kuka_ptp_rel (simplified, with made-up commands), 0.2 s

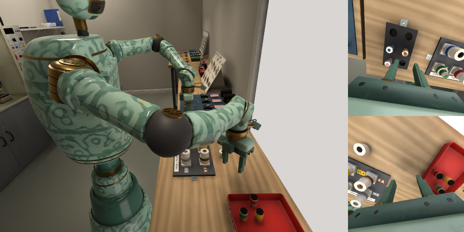R joints 78 49 -89 88 107 -94 -140, 499 -296 99, 1 0 -100, 48 -88 0, 54. L joints 100 28 -121 100 -109 72 -142, 448 137 105, 0 -1 -100, -21 -98 1, 38. Torso joints 402. Base. Camera 234 -763 563, 13 88 -46, 98 -18 -6

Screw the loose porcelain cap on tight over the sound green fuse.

R: PTP_REL {A1 0.32, A2 -6.44, A3 -0.06, A4 -2.18, A5 -0.09, A6 -1.45, A7 0.78}
L: PTP_REL {A1 0.63, A2 4.55, A3 -1.29, A4 -2.30, A5 1.66, A6 -0.56, A7 -7.17}
